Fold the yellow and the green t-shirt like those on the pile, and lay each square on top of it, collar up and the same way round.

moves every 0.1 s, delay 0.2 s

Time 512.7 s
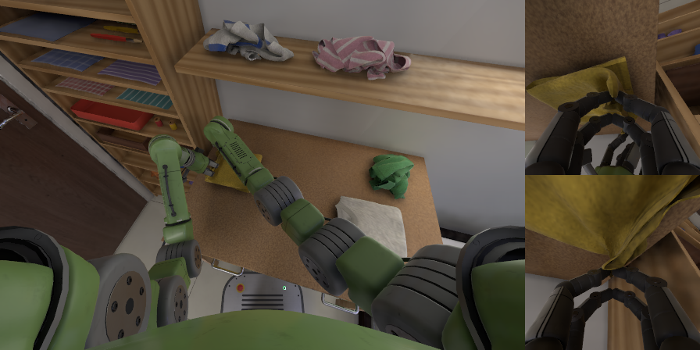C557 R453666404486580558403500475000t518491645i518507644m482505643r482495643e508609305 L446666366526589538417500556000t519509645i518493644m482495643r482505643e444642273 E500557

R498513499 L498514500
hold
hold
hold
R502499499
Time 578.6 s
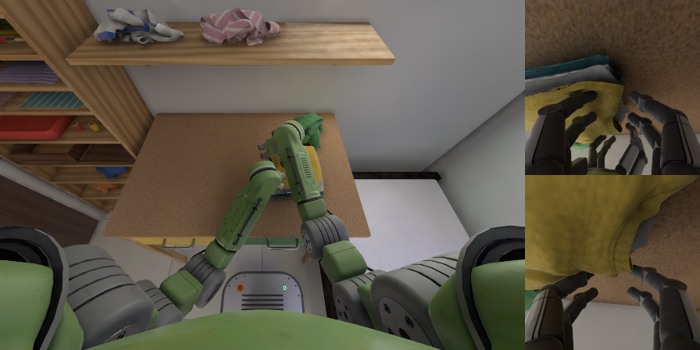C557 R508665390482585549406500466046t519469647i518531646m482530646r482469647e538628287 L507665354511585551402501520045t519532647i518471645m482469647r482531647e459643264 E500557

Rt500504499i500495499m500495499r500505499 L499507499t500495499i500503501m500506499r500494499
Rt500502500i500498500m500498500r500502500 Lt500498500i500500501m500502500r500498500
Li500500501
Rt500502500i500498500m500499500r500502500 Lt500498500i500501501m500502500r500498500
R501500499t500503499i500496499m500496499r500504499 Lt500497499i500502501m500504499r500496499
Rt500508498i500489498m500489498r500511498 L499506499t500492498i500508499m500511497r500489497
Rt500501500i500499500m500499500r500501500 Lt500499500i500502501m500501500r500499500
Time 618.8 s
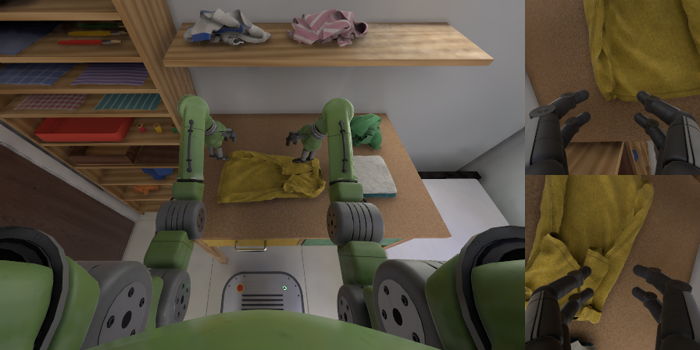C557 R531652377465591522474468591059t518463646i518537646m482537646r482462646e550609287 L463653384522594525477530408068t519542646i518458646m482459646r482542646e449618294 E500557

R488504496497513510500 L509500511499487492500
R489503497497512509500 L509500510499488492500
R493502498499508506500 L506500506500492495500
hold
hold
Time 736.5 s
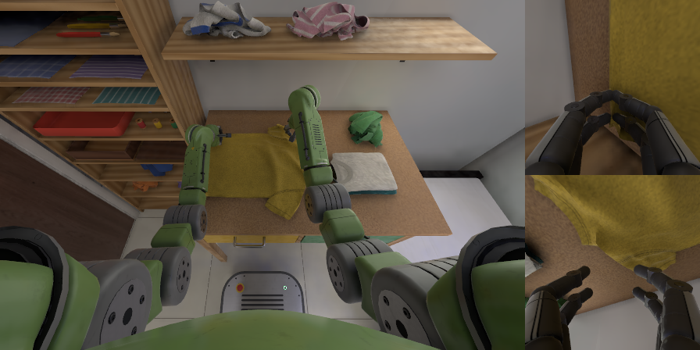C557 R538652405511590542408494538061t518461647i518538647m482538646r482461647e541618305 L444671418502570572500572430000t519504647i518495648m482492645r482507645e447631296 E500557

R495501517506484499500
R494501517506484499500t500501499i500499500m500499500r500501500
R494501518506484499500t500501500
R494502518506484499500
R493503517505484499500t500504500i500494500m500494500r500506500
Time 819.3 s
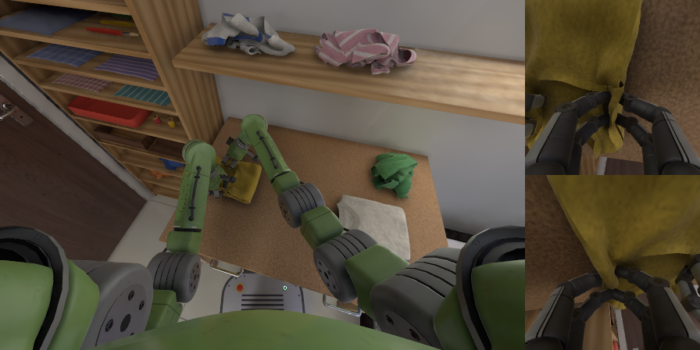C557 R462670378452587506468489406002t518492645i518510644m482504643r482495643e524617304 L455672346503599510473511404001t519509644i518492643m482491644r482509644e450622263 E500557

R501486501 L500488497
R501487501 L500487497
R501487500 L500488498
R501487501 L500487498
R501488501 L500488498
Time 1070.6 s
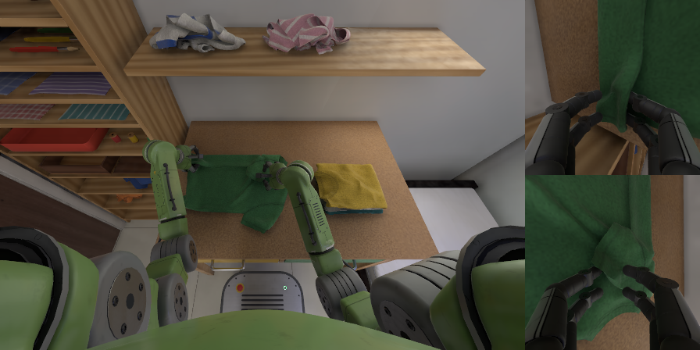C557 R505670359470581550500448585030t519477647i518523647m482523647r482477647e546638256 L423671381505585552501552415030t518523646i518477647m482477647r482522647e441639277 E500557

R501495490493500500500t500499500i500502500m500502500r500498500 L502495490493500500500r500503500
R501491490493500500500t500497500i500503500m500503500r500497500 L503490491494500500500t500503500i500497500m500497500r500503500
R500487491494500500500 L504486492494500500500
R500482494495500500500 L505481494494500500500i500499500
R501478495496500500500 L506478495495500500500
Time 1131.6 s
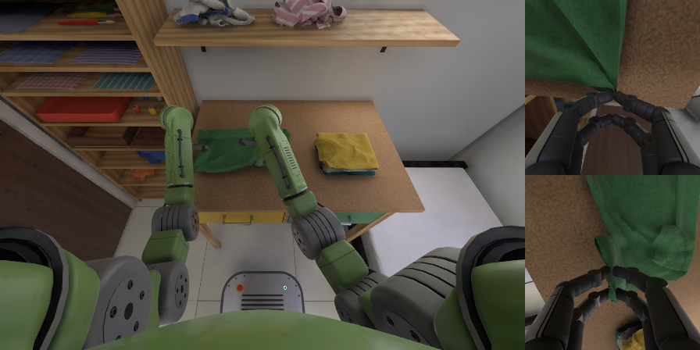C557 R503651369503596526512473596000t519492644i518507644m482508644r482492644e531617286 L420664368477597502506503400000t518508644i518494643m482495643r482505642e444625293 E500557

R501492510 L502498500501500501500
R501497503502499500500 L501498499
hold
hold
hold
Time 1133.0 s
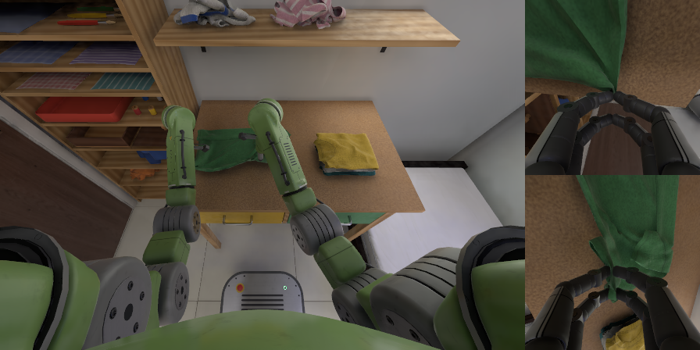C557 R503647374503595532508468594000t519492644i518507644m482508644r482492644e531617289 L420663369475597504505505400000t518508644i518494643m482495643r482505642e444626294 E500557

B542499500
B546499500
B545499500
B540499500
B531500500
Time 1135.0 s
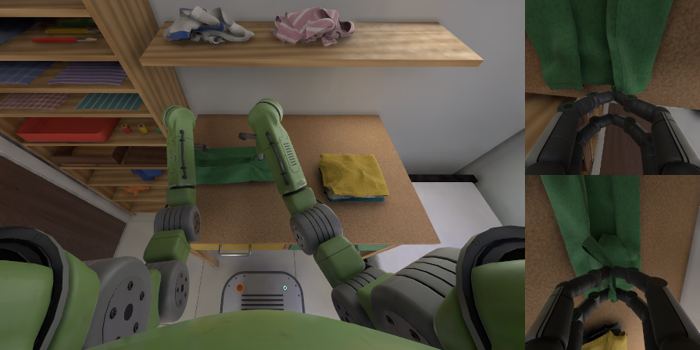C557 R503648373503595532508468594000t519492644i518507644m482508644r482492644e531617288 L420663369475597504505505400000t518508644i518494643m482495643r482505642e444626293 E500557

hold
hold
hold
hold
hold
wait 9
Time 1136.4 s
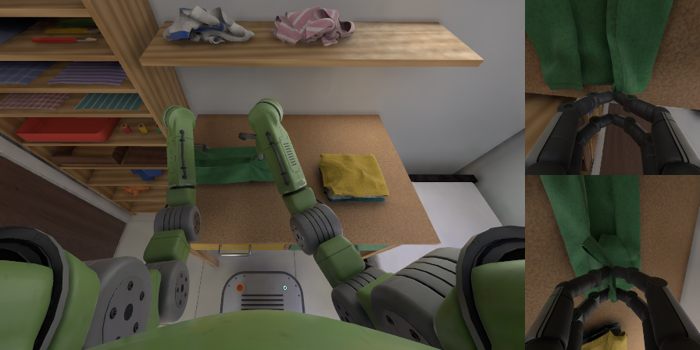C557 R503648373503595532508468594000t519492644i518507644m482508644r482492644e531617288 L420663369475597504505505400000t518508644i518494643m482495643r482505642e444626293 E500557

hold
hold
hold
hold
hold
hold
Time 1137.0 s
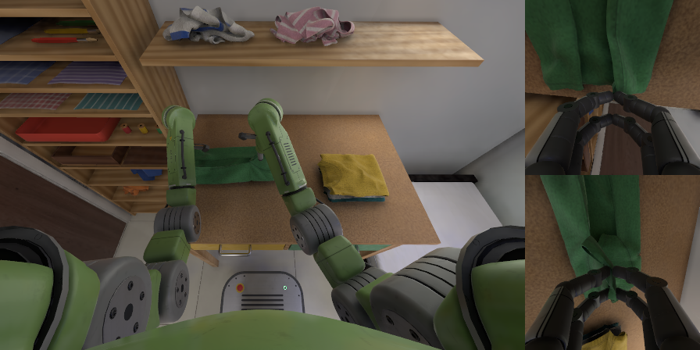C557 R503648373503595532508468594000t519492644i518507644m482508644r482492644e531617288 L420663369475597504505505400000t518508644i518494643m482495643r482505642e444626293 E500557

hold
hold
hold
hold
hold
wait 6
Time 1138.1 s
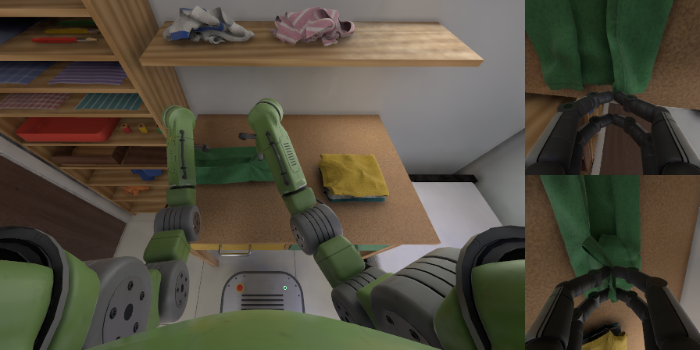C557 R503648373503595532508468594000t519492644i518507644m482508644r482492644e531617288 L420663369475597504505505400000t518508644i518494643m482495643r482505642e444626293 E500557

hold
hold
hold
hold
hold
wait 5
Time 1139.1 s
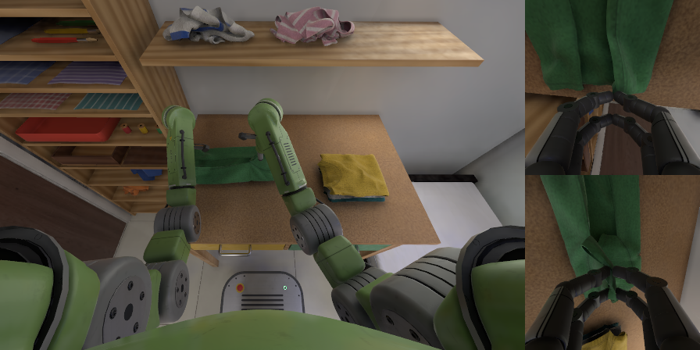C557 R503648373503595532508468594000t519492644i518507644m482508644r482492644e531617288 L420663369475597504505505400000t518508644i518494643m482495643r482505642e444626293 E500557

hold
hold
hold
hold
hold
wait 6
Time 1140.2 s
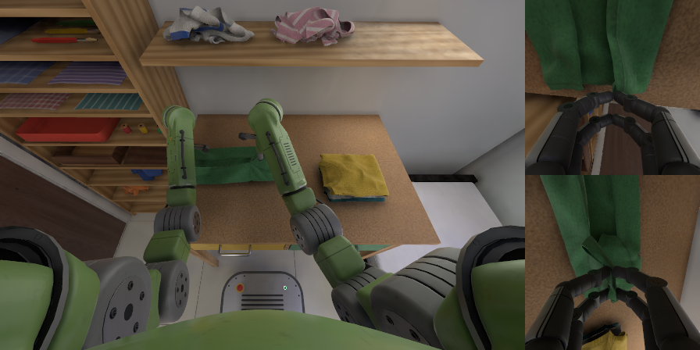C557 R503648373503595532508468594000t519492644i518507644m482508644r482492644e531617288 L420663369475597504505505400000t518508644i518494643m482495643r482505642e444626293 E500557

hold
hold
hold
hold
hold
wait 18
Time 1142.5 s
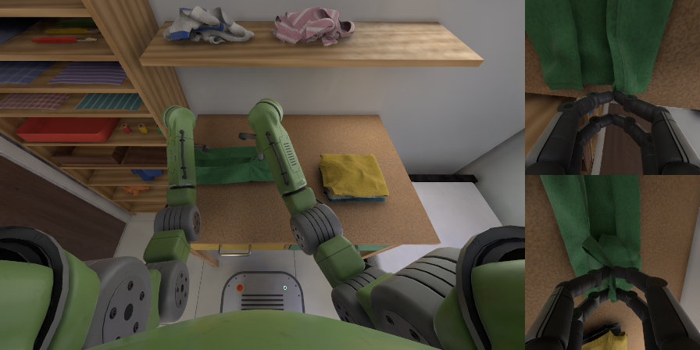C557 R503648373503595532508468594000t519492644i518507644m482508644r482492644e531617288 L420663369475597504505505400000t518508644i518494643m482495643r482505642e444626293 E500557

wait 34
Rm500470481
hold
hold
hold
hold
R500504505500497500500 L500501501
R500508512499494500500 L500503503499501500500
R500511515499493500500 L500504504499502500500
R500512513499493501500 L500504504
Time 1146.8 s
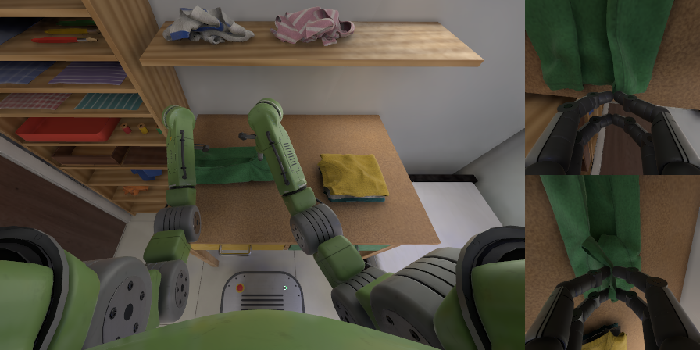C557 R502649375502595531505469595000t519492644i518507644m482508644r482492644e530617290 L420663369475597503505505400000t518508644i518494643m482495643r482505642e444626294 E500557

R501512511500493501500 L500504503500501500500
R501512510500493500500 L500504502499501500500
R501512510499493500500 L501504502499501500500
R500513509498494500500 L501505502
R501514508498495500500 L500504502500501500500
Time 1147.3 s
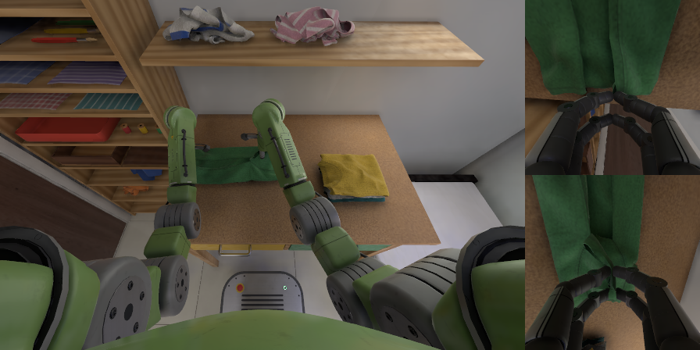C557 R502656382498596529493471595000t519492644i518507644m482508644r482492644e531617295 L420666371476597502503503400000t518508644i518494643m482495643r482505642e444626296 E500557

R501514508498495500500 L500504502499501500500
R501515507498495500500 L500505501499501500500
R501516506498496500500 L501505501499501500500
R501516505497496500500 L500505501499501501500
R501515504497496500500 L500505501
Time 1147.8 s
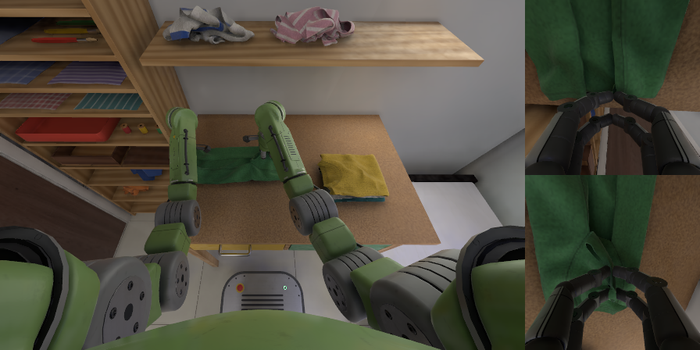C557 R502665387496597524483476596000t519492644i518507644m482508644r482492644e530617300 L420670373476597501501501400000t518508644i518494643m482495643r482505642e444626297 E500557

R501509502499497500500 L501503499500501500500
L501500499
R501499499 L501498498500500500500
hold
L501499499
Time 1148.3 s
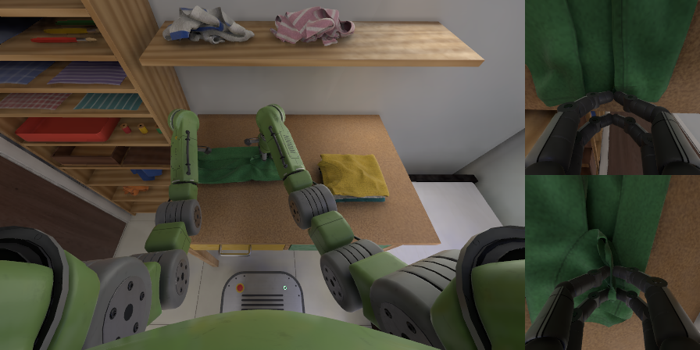C557 R502669388495598521479478595000t519492644i518507644m482508644r482492644e530616302 L420671373475597500500500400000t518508644i518494643m482495643r482505642e444626297 E500557

hold
hold
hold
L500499500
hold
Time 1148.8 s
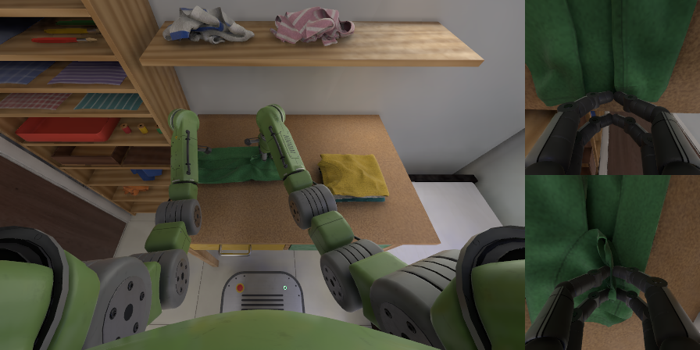C557 R502669388495598521479478595000t519492644i518507644m482508644r482492644e530616302 L420671373475597500500500400000t518508644i518494643m482495643r482505642e444626298 E500557

hold
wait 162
R500498501t500519490i500472483m500472483r500528483 L501499501t500481490i500526485m500525486r500475486
R500497504t500511495i500483492m500483491r500517492 L501499504t500489495i500515492m500514493r500486493
R500497504501500500500t500498500i500501500m500500499r500499500 L501499505t500502500i500498500m500497501r500503501
R500497503503500501500t500493502i500508502m500507502r500492502 L501499504t500507502i500491503m500490503r500510503
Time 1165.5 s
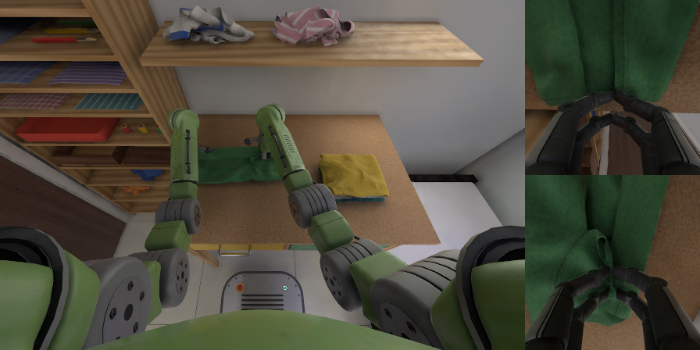C557 R502669389495598521479478595000t519491644i518507644m482508644r482492644e530616303 L420671374475597500500500400000t518509644i518494643m482495643r482505643e444626299 E500557

R500497502504500501500t500488502i500514502m500513502r500486502 L501498503t500512502i500485503m500486503r500514503
R500495503504500501500t500493502i500510502m500509502r500491502 L501497503501500500500t500507502i500490503m500491502r500508502
R500495506504500501500t500493501i500509501m500509501r500492501 L501496504504500499500t500507501i500491501m500491501r500509501
R500496509504500501500t500497500i500503500m500503500r500497500 L501496505508500499500t500502500i500497500m500496500r500504500
R501496511504500501500t500496500i500504500m500504500r500496500 L501495506509501499500t500504500i500496500m500495500r500505500
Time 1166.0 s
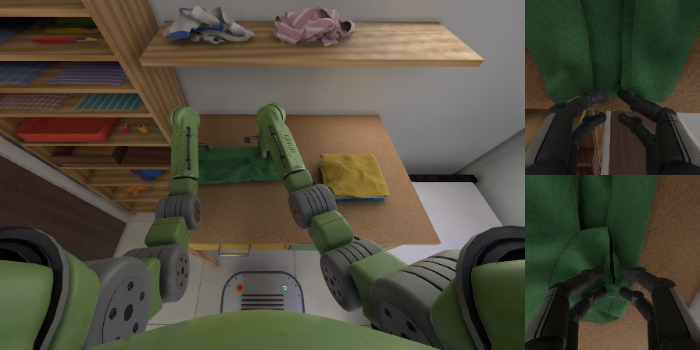C557 R502667392494596527479472594023t519481647i518519647m482519647r482481646e530617302 L420671377476597502500502400023t518519647i518481647m482482646r482518646e444625300 E500557

R501496513504500501500i500502500m500502500r500498500 L501493507510501499500t500502500i500498500
R501495513504500501500t500498500i500503500m500502500r500498500 L502491508510500499500t500502500i500497500m500497500r500503500
R500494513505500501500t500498500i500503500m500502500r500497500 L503489508510500499500t500502500m500497500r500503500
R500491512505500501500i500502500m500502500 L504486506510500498500i500498500
R500488510504500501500t500498500i500502500m500503500 L505483504510500498500t500502500i500498500m500498500r500502500
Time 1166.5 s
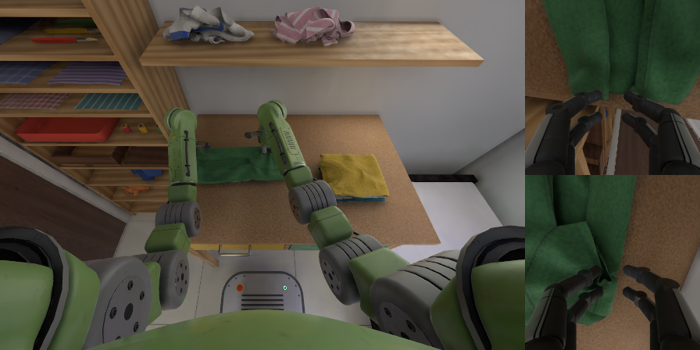C557 R502665399492594534480465592032t519476647i518524647m482523647r482476646e530615305 L421667382478596519500519402031t518524647i518476647m482476646r482524646e444628296 E500557

R501483505504500501500m500502500r500499500 L506480501509500499500t500502500
R501481501504500501500r500499500 L506479500509500499500m500499500
R501486499 L504486499506500499500
R500494499501500500500 L502494499
hold
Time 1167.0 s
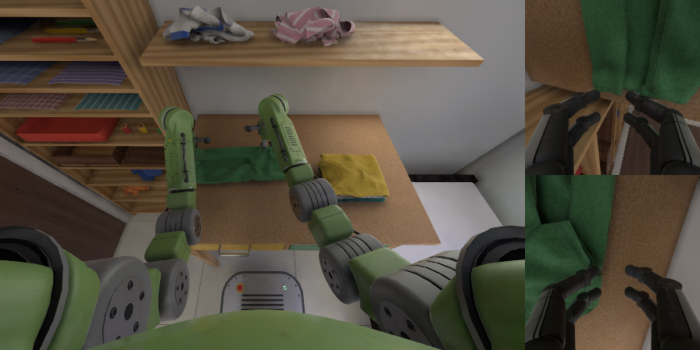C557 R502658403491591540480459589035t519474647i518526647m482526647r482474647e530614305 L423658384480592534500534406036t518526647i518474647m482474646r482525646e444630292 E500557

hold
hold
R501499499
R503497497501498499500t500499500i500501500 L504496496500504501500i500499500m500499500r500501500
R505495495501494497500 L510493493501510503500
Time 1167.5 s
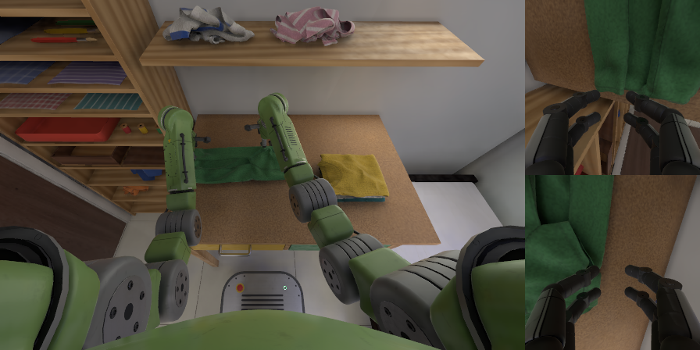C557 R502658403491591540480459589035t519474647i518526647m482526647r482474647e530614305 L423658383480592534500534406036t518526647i518474647m482474646r482525646e444630291 E500557

R507493494501491496500m500501500r500499500 L515491491502514504500t500501500
R508492493502491495500 L516490490502515504500
R509492493502491495500t500499500i500501500m500501500r500499500 L517490489502516504500i500499500m500499500r500501500
R508493493502491495500 L518491489502516504500
R509493493502490495500m500501500r500499500 L519491490501516503500t500501500i500499500m500499500r500501500
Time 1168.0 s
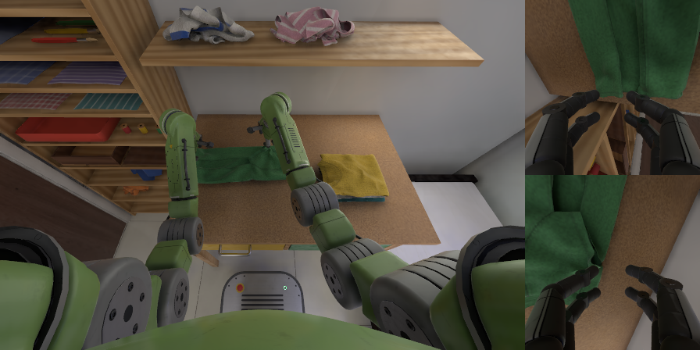C557 R505655400492591541465459584037t519473647i518527647m482527647r482473647e532616302 L430654380483590541476536410038t518527647i518473647m482473646r482526646e446633286 E500557

R508493493501490496500 L519492490501516503500
R509494493501491496500t500499500i500501500m500501500r500499500 L520492489502516504500i500499500m500499500r500501500
R509494493502491495500 L520492488502515504500
R509495492502491495500i500501500m500501500r500499500 L521493488501515504500t500501500i500499500m500499500r500501500
R509494493502491495500 L521493489501515504500
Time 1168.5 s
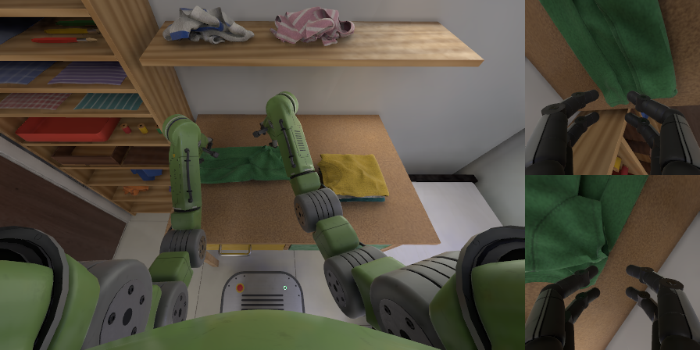C557 R509652397492590543447460575040t519472647i518528647m482528647r482472647e534618299 L440650375490587548449536422040t518528647i518472647m482472647r482528646e449635279 E500557

R509495493501491495500t500499500i500501500m500501500r500499500 L521494489502516503500i500499500m500499500r500501500
R509496492501490495500 L522495489502516503500
R509495493502490496500i500501500m500501500r500499500 L523495489501515504500t500501500i500499500m500499500r500501500
R510496492502491496500 L523495488501515504500
R510497492502491495500t500499500i500501500m500501500r500499500 L523496487502516503500i500499500m500499500r500501500
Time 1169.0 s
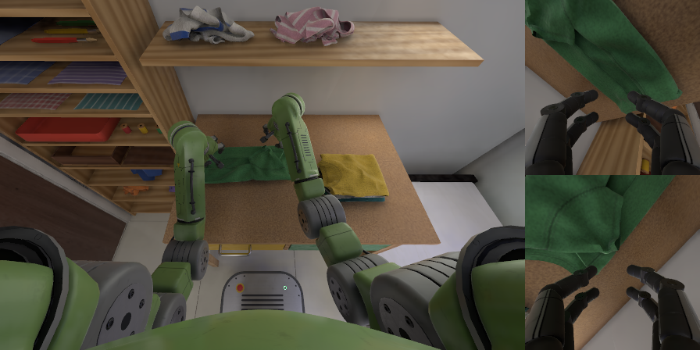C557 R514649394492589544432463563042t519471647i518529647m482529647r482471647e536620296 L452647369498585552427534441042t518529647i518471647m482471647r482529646e451637273 E500557

R509498492501491495500r500499500 L524497487502516503500r500501500
R509497492501491495500i500501500m500501500r500499500 L524498488501516504500t500501500i500499500m500499500r500501500
R510498492502491495500r500499500 L525499488501516504500i500499500r500501500
R511499492502490495500 L525499488502516503500
R510499492502490496500 L526499487502515503500
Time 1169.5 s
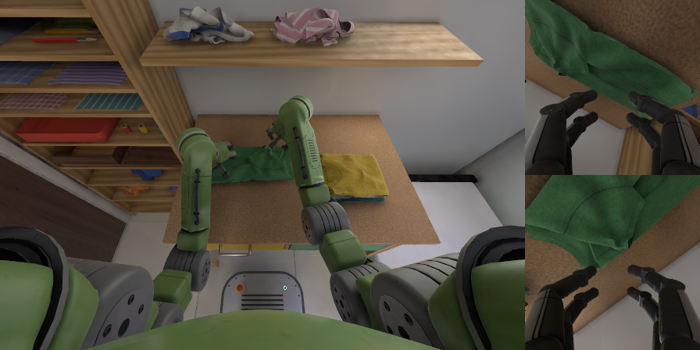C557 R519648390493589546419468549044t519470647i518530647m482530647r482470647e539623292 L465646363507584554411529466044t518530647i518470647m482470647r482530646e452638268 E500557

R510500492501491496500t500499500i500501500m500501500r500499500 L527499487502516504500i500499500m500499500r500501500
R511500492501491495500 L527500487501516504500
R511499492502491495500 L528500487501516503500
R511499491502491495500 L529500487502516503500
R511500491502491495500t500499500i500501500m500501500r500499500 L530500486502516504500t500501500i500499500m500499500r500501500
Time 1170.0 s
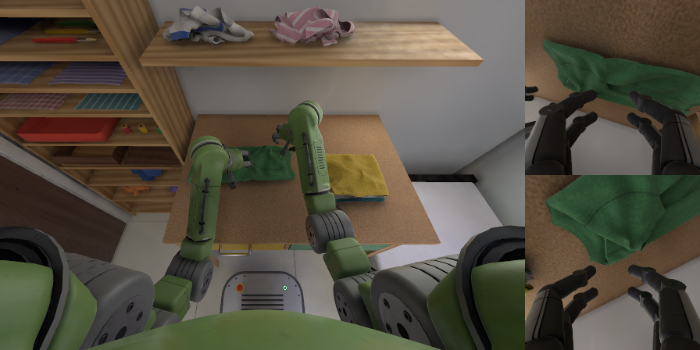C557 R525648386492588548409474532045t519469647i518531647m482531647r482469647e541626288 L481645356518583553403523497045t518530647i518469647m482469647r482531646e453639264 E500557

R511500491502490495500 L531500486501515504500
R511500491501490495500 L532501486501515503500
R512500491501491496500 L532501486502516503500
R512500492502491496500i500501500m500501500 L532501486502516503500t500501500
R512500491502491495500 L533501485502516503500
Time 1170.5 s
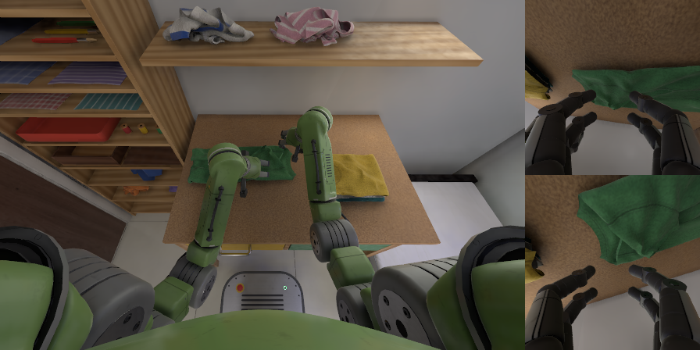C557 R530648382491587549403481516047t519468647i518531647m482531647r482469647e544628283 L496646350525583550404516522047t518531647i518469647m482469647r482531646e455640262 E500557

R512500491502491495500 L534502485501516503500
R512501491501491495500 L535502485501516504500
R512501491501491495500t500499500r500499500 L535502485502516504500i500499500m500499500r500501500
R513501490502490495500 L536502485502516503500
R513501490502490496500 L536503484501516503500
